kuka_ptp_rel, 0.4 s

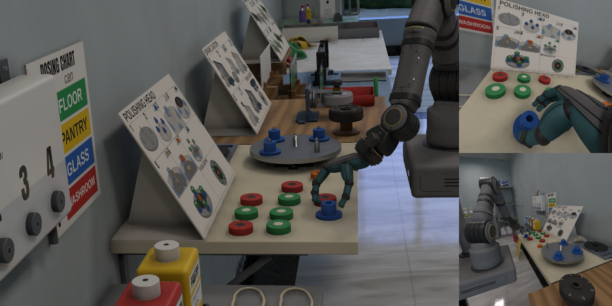R joints -65 29 1 116 99 -41 -4, 359 374 35, 28 46 -84, 85 -52 0, 50, tips 12 9 104, 17 71 105, 3 70 105. Torso joints 535. Base. Camera 309 1897 581, 16 -95 -27, -99 -15 -6

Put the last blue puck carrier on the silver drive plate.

PTP_REL {A1 -0.11, A2 0.89, A3 -0.09, A4 -0.26, A5 -0.68, A6 0.10, A7 0.96}
GRIP(45.4)
SET_thumb({thumb_x 0.0, thumb_y -0.5, thumb_z 0.0})
SET_index({index_x 0.0, index_y -2.4, index_z 0.0})
SET_middle({middle_x 0.0, middle_y -1.1, middle_z 0.0})
